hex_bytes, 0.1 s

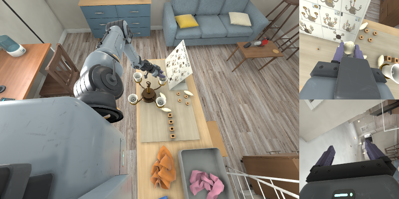R 452 240 -420, 98 -18 3, 16 95 26, 94. L 118 782 632, 75 65 10, 14 -1 -99, 33. Base. Head 85 63. Camera 1800, 0 89 45, 100 0 0

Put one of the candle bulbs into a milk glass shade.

8008008008008008000007E47FE80880D825811B25800800800800800
